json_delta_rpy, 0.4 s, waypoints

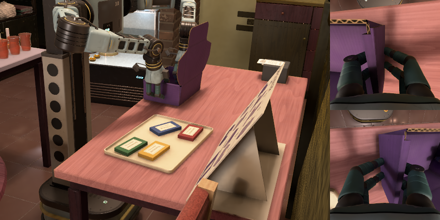R 387 -122 817, 2 35 -94, 6 93 35, 4, tips 18 -7 126, 19 13 127, -19 13 127, -19 -8 127. L 400 112 802, -1 -13 -99, 6 99 -13, 3, tips 19 3 128, 19 -16 127, -19 -16 127, -19 3 128. Base. Camera 924 -1469 1366, -33 86 -39, 93 37 3

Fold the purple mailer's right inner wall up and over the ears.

{"right": {"position": {"x": 30.6, "y": 1.8, "z": 7.5}, "rotation": {"roll": -4.1, "pitch": 0.4, "yaw": 1.5}, "grip": 0.00, "thumb": {"thumb_x": 0.0, "thumb_y": 18.5, "thumb_z": -10.9}, "index": {"index_x": 0.0, "index_y": -31.0, "index_z": -21.0}, "middle": {"middle_x": 0.0, "middle_y": -30.0, "middle_z": -21.0}, "ring": {"ring_x": 0.0, "ring_y": 31.0, "ring_z": -22.0}}, "left": {"position": {"x": 25.0, "y": 1.6, "z": 7.7}, "rotation": {"roll": 0.6, "pitch": -0.2, "yaw": 1.5}, "grip": 0.00, "thumb": {"thumb_x": 0.0, "thumb_y": -17.3, "thumb_z": -9.5}, "index": {"index_x": 0.0, "index_y": 35.0, "index_z": -27.0}, "middle": {"middle_x": 0.0, "middle_y": 35.0, "middle_z": -27.0}, "ring": {"ring_x": 0.0, "ring_y": -27.0, "ring_z": -18.0}}, "base": {"forward": 0.1, "left": -0.1, "turn_left": 0.0}}
